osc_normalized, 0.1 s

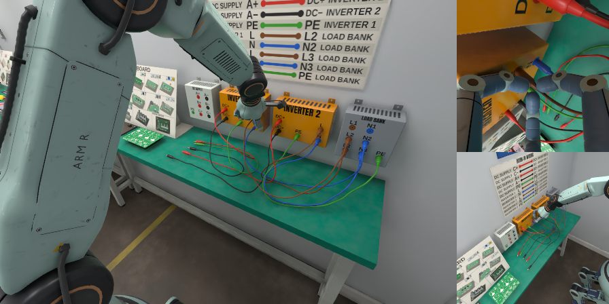R 611 47 165, 58 26 -77, -81 21 -54, 12, tips 0 -14 132, 12 7 132, -12 7 132. Camera -2 -275 519, 66 48 -58, 55 -84 -6

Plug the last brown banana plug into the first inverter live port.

[-0.047, 0.004, 0.042, 0.000, 0.000, 0.000, 0.73, 0.000, -0.009, -0.002, -0.005, -0.009, -0.003, 0.008, -0.002, 0.002]
